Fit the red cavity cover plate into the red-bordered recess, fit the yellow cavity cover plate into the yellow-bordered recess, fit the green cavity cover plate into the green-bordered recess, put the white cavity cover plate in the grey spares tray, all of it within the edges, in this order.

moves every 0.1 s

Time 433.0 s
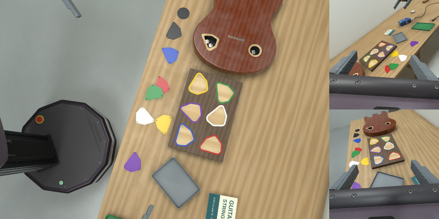C581 R507688208539544581589504454110e406671147 L457667347555529422419540457110e338640390

R499499500 L499499500
R498501503
R497503509499500500493
R496508519498499501500 L498500500
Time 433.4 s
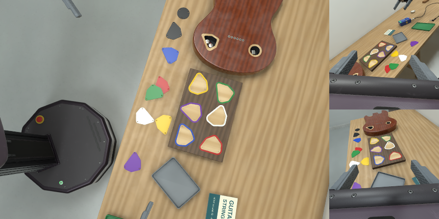C581 R507688210539544581589504454110e406671147 L457667347555529422419540457110e338640390

R495513531496497501486
R494518540495496502500
R492519545494496502495
R492520546493497502500
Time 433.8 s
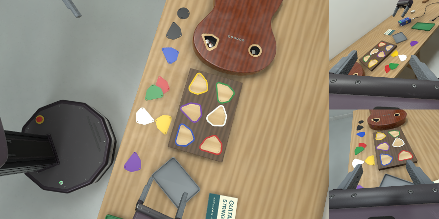C581 R505696226534551579591503459091e411670147 L457667347555529422419539457110e338640390

R492520546493496502496
R492520545494496502500
R492520544494496501500e533492507
R492520542493497501496e531511517
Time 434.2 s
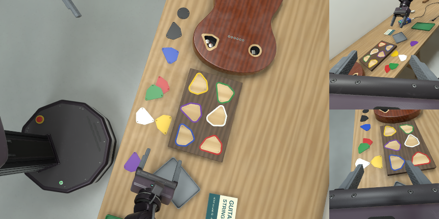C581 R501707249527561575594502465083e424665148 L457667347555529422419539457110e338640390

R493519542493497502500e528529528
R493519544494496502496e528533535
R492519545493495501500e528529538
R492520546493496501496
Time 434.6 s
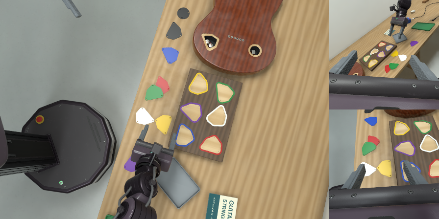C581 R499715266521568570595501470079e436678162 L457667347555529422419540457110e338640390

R492520546493496502500
R492520545493496502500
R492520544493496501500
R493522543493496501500
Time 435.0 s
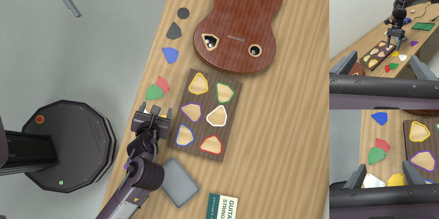C581 R496725289515577562597501477075e446685181 L457667347555529422419540457110e338640390

R493525541493496501500
R494528536494496501500
R495529528495497500500
R496525517496498500500e500506524
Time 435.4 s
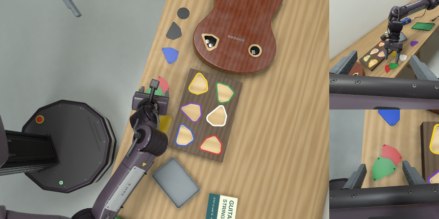C581 R494738304510582556598500482075e451688198 L457667347555529422419539457110e338640390

R498517507
R499509501
R499503499
hold
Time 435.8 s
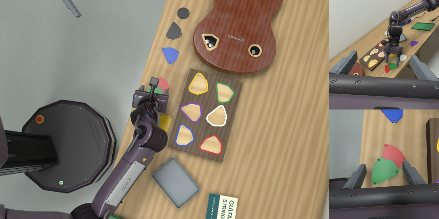C581 R493742305510583555598500482075e450690201 L457667347555529422419540457110e338640390

hold
hold
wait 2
R499498497
hold
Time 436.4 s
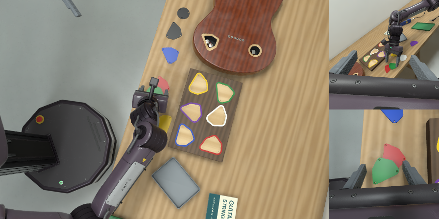C581 R493741305510583555598500482075e450690201 L457667347555529422419539457110e338640390

hold
hold
R500502499
R500505499
R500508499
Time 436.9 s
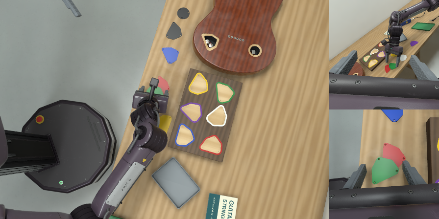C581 R493743305510583555598500482075e450690201 L457667347555529422419540457110e338640390

R500510499500501500500
R500509499
R500506499
R499503499
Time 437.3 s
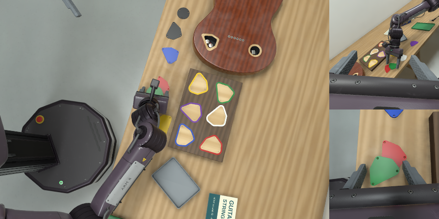C581 R494746305510583555598500481075e450691201 L457667347555529422419540457110e338640390

R499502499
hold
hold
R500500499500500500485
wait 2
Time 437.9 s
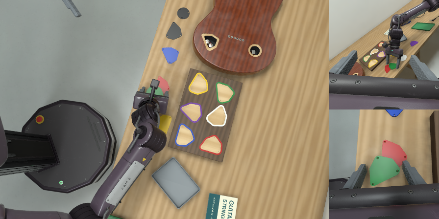C581 R494747305510583555598500482075e449691201 L456667347555529422419540457110e338640390

hold
hold
R499501499
R499500499
R499497499
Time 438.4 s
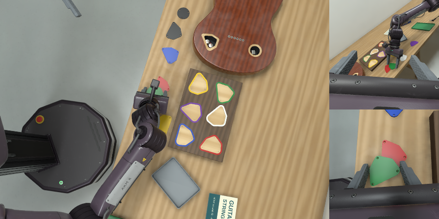C581 R494747305510583555598500481064e449691201 L457667347555529422419540457110e338640390

R499493499
R499487499
R499483499
R500484499
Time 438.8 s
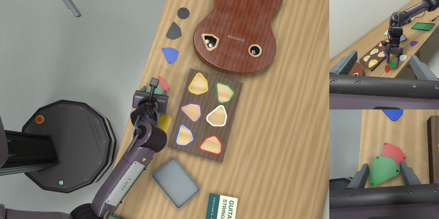C581 R493742305510583555598500481064e450690201 L457667347555529422419540457110e338640390

R500489499
R500495499
hold
R499499499
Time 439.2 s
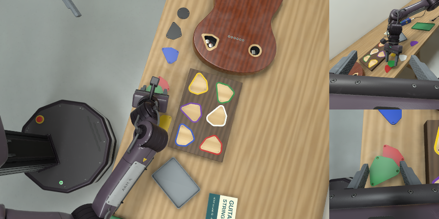C581 R494740305510583555598500482064e451689201 L457667347555529422419539457110e338640390

hold
hold
hold
R499496493500502500500
R497493485500505500500
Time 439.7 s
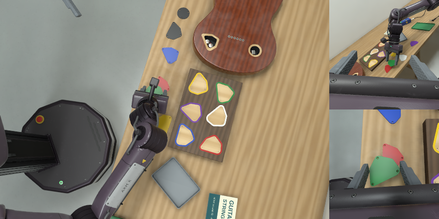C581 R493739304511583555598500480064e451689200 L457667347555529422419539457110e338640390

R495493475499510500500
R494494466499514500500e486505474
R493496462499517500500
R493499461499517501500
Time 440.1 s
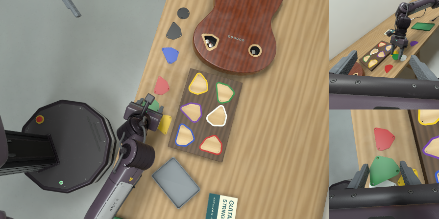C581 R491737289523584549591500458064e445690188 L456667347555529422419540457110e338640390

R494500462499517501500
R494501462499517501500
R494502461499518501500
R493505462499517501500
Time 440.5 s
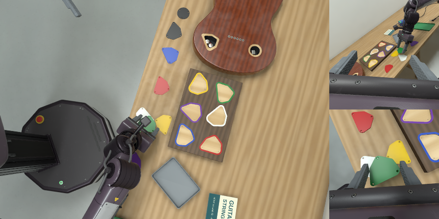C581 R488737274532585542579500438064e438688174 L457667347555529422419539457110e338640390

R493511467499514500500
R495516474499511500500
R497517485499507500500
R499514494
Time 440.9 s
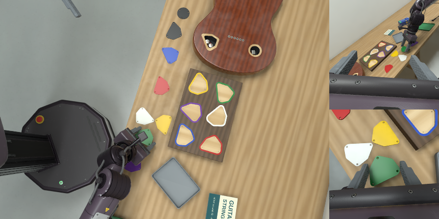C581 R486744263538586534567500426064e432685166 L456667347555529422419540457110e338640390

R500509498
R499504499500500500511
R499501499
hold
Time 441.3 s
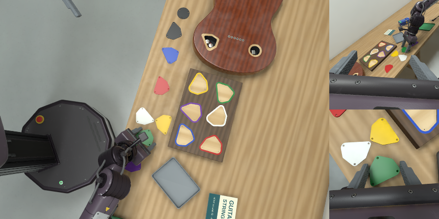C581 R486746263539586534567500425069e431685166 L457667347555529422419540457110e338640390

hold
hold
hold
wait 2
R499494500500501500500
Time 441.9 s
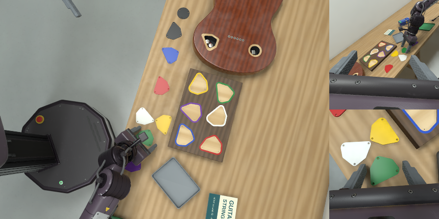C581 R486746263539586534567500425075e431685166 L457667347555529422419540457110e338640390

R500488502501503500500e499505506
R502481508501507499500
R504477514500511499503
R507478523500515500500
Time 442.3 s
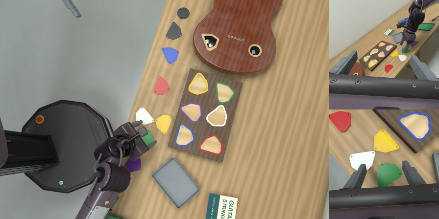C581 R487739267542585531559500419075e432689172 L456667347555529422419540457110e338640390

R509483531500517500505
R509489535500517499500
R509493537501516498500
R508496537501516499500
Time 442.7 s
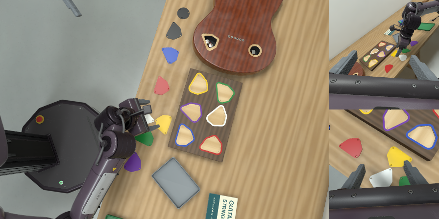C581 R492733284551584518534500406080e436699194 L457667347555529422419539457110e338640390

R508498536500517499500
R508500536500517499500
R509502536500516498500
R509507534501516498500
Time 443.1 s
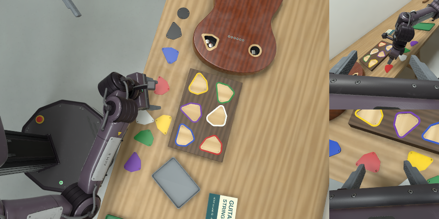C581 R496734299554584506512499401080e442698214 L457667347555529422419540457110e338640390

R508512531501516499500
R506516524500514499500
R504519516500511499500
R502516507501506499500
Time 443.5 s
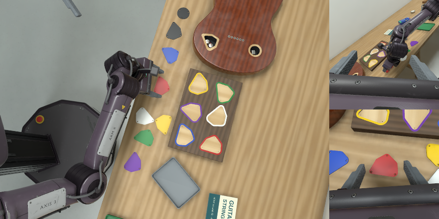C581 R499742311556583493489499401080e447692228 L457667347555529422419539457110e338640390

R501510501
R500504499501500500500
hold
hold
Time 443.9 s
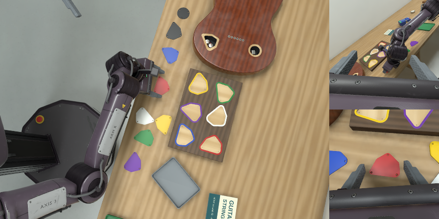C581 R499744311556583494489500401080e448691229 L457667347555529422419540457110e338640390

R499500499500500500500
R499500499
R499502499
R500505499
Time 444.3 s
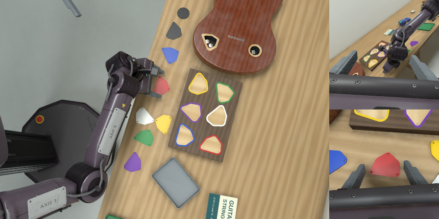C581 R499745311556583493489500401080e448691229 L457667347555529422419539457110e338640390

R500506499
R500505499
R499504499
R499502499
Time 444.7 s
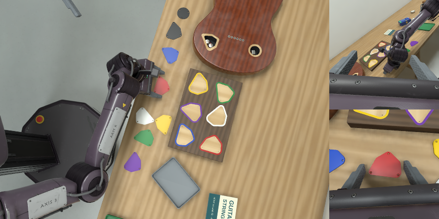C581 R499747311556583493488500401080e448690229 L457667347555529422419540457110e338640390

hold
R499501499
R499501499500500500486
hold
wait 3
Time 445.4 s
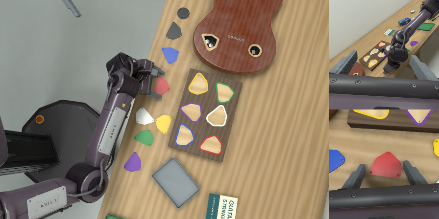C581 R499747311556583493488500401072e449690230 L456667347555529422419540457110e338640390

hold
hold
R499498498
R499494498
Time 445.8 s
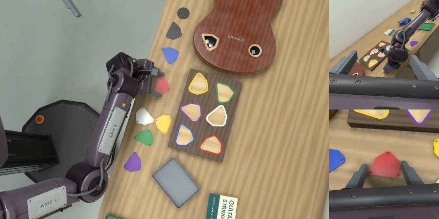C581 R499747311556583493489500401070e448690229 L457667347555529422419539457110e338640390

R499487499
R499483499
R499485499
R500489498
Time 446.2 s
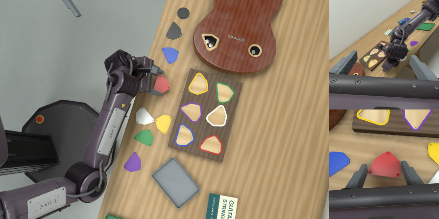C581 R499741311556583493489500401070e448691229 L457667347555529422419540457110e338640390

R500494499
hold
hold
R501495497500499500500
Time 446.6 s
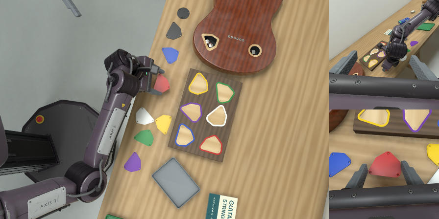C581 R499740311556583493489500401070e447691230 L457667347555529422419539457110e338640390

R503491495500496500500
R507488490500492501500
R510488485500488501500
R514490481500485500500
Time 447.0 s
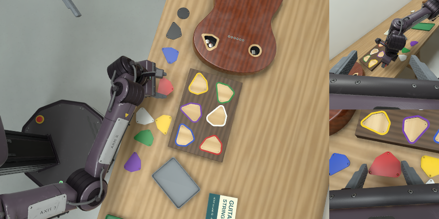C581 R503735307556583501503500400070e448692224 L457667347555529422419540457110e338640390

R517493479500483500500
R518495478500482501500
R517497478500482501500e507495471
R517498478500483501500
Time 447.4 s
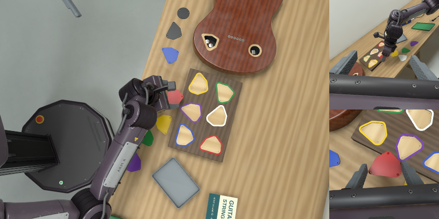C581 R511733297552584516530499405070e451691211 L457667347555529422419539457110e338640390

R517499478500483501500
R517498478500482500500
R517499478500482500500
R517499477500483501500
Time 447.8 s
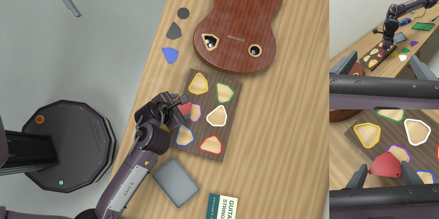C581 R518733288546584529554499416070e454685198 L457667347555529422419540457110e338640390

R516499477500483501500
R516499477500482500500
R517499477500482500500
R516499477500483501500
